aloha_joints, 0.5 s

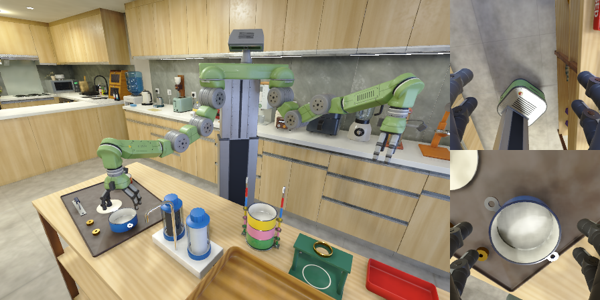R joints 50 32 31 42 131 133 -1, 441 -625 96, 0 0 -100, 13 99 0, 115, tips 18 -65 146, 18 65 146, -18 65 147, -18 -65 146. L joints 24 52 61 2 114 155 -143, 598 426 335, 0 0 -100, 60 -80 0, 115, tips 19 66 147, 18 -65 147, -18 -65 147, -18 65 147. Torso joints 706. Base. Camera 1241 -318 642, -92 15 -37, 16 99 1
[0.419, 0.911, 1.071, 0.033, 1.996, 2.699, -2.499, 0.91, 0.019, 0.066, 0.147, 0.018, -0.065, 0.147, -0.018, -0.065, 0.147, -0.018, 0.065, 0.147, 0.874, 0.553, 0.542, 0.738, 2.287, 2.322, -0.025, 0.91, 0.018, -0.065, 0.146, 0.018, 0.065, 0.146, -0.018, 0.065, 0.147, -0.018, -0.065, 0.146, 0.706, 0.000, 0.000, 0.000]

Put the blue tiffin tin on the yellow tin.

[0.420, 0.910, 1.074, 0.032, 1.996, 2.700, -2.500, 0.91, 0.019, 0.066, 0.147, 0.018, -0.065, 0.147, -0.018, -0.065, 0.147, -0.018, 0.065, 0.146, 0.861, 0.632, 0.354, 0.717, 2.430, 2.102, 0.124, 0.89, 0.018, -0.065, 0.146, 0.018, 0.065, 0.147, -0.018, 0.064, 0.147, -0.018, -0.064, 0.146, 0.706, 0.000, 0.000, 0.000]
